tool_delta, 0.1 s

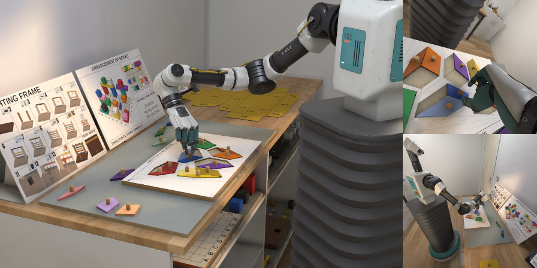R -40 634 1599, 1 100 0, 57 -1 -82, 16, tips 15 25 124, 15 69 125, 7 44 68, -10 41 60, -22 40 53. Base. Camera 1567, 0 34 94, 100 0 0

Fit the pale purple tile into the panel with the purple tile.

R465512494500500528501t500499500i500501500m500501503r500500504l501499503
